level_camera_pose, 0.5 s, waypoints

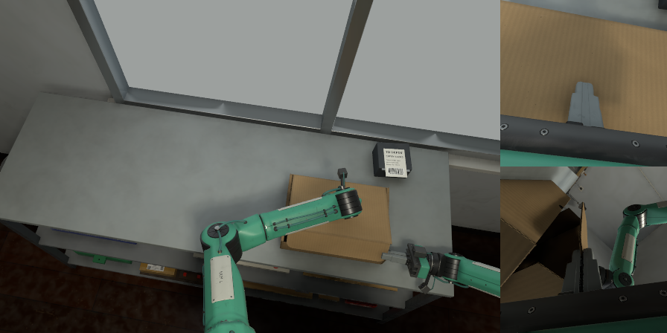R 422 1319 361, -98 0 18, -15 -60 -79, 2. L 287 1313 532, 7 93 37, 98 0 -17, 0. Base. Camera 1457, 0 89 45, 100 0 0
R606830340402500518485440421002 L572828383507593537598500483000 B500500500

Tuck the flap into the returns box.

R606832344402501519481483403000
